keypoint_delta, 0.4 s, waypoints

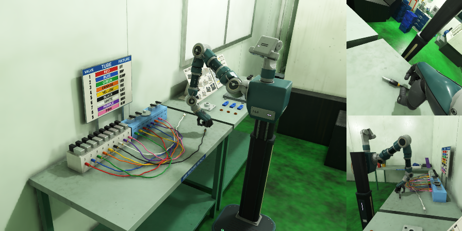R 248 938 1872, 1 100 10, 96 2 -29, 12, tips 17 28 106, 17 66 108, 6 44 74, -10 40 66, -22 39 60. Base. Camera 979, 2 42 91, 100 -4 0

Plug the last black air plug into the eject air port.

R509540514499500495500500499t500500500i500500500m500500500r500500500l500500500 B500500500
